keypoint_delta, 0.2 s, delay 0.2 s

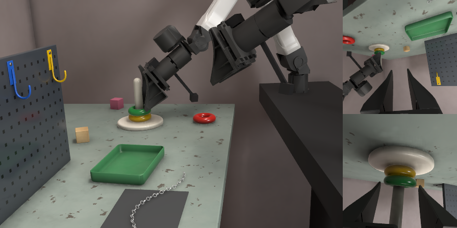R -91 309 1183, -79 60 -16, 21 1 -98, 75. L 94 176 860, -70 53 48, -57 0 -82, 29. Camera 1168, -1 28 96, 100 5 0

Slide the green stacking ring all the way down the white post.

R547443509496496499496496499 L500500500500500500500500500
